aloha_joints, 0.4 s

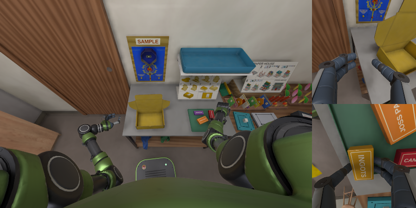R joints 42 22 58 -27 -110 -30, 385 -576 820, -2 -14 -99, 98 -19 0, 45, tips 0 -34 145, 12 28 147, -12 28 147. L joints 37 -5 96 67 -105 15, 502 277 952, 78 -38 -50, -43 -90 0, 36, tips 0 27 145, 12 -26 146, -12 -26 147. Torso joints 733. Base. Head -6 57. Camera 103 -8 1725, 54 -5 -84, -10 -99 0
[0.638, -0.095, 1.677, 1.169, -1.840, 0.256, 0.29, 0.000, 0.027, 0.145, 0.012, -0.026, 0.146, -0.012, -0.026, 0.147, 0.729, 0.384, 1.005, -0.463, -1.924, -0.532, 0.36, 0.000, -0.034, 0.145, 0.012, 0.028, 0.147, -0.012, 0.028, 0.147, 0.733, 0.000, 0.000, 0.000, -0.100, 1.000]

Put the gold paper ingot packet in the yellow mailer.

[0.638, -0.095, 1.677, 1.169, -1.840, 0.256, 0.29, 0.000, 0.027, 0.145, 0.012, -0.026, 0.146, -0.012, -0.027, 0.147, 0.748, 0.306, 1.220, -0.448, -1.972, -0.601, 0.24, 0.000, -0.026, 0.144, 0.012, 0.021, 0.145, -0.012, 0.021, 0.146, 0.733, 0.000, 0.000, 0.000, -0.098, 1.000]
